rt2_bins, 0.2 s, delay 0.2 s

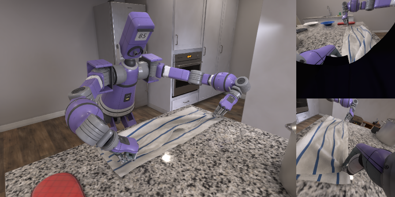R 566 -334 39, -25 7 -97, 27 96 0, 0, tips 15 39 123, 17 53 124, 7 45 63, -10 43 56. L 554 257 39, -46 -17 -87, -34 94 0, 0, tips 15 -38 126, 17 -52 126, 6 -45 63, -10 -43 56. Camera 1047 -598 476, -74 57 -34, 62 79 -2

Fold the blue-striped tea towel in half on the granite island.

0 130 126 128 128 128 128 252 127 114 132 126 142 132 128 126 133 128 128 132 129 130 128 128 128 128 254 127 146 132 125 109 132 128 129 134 128 130 133
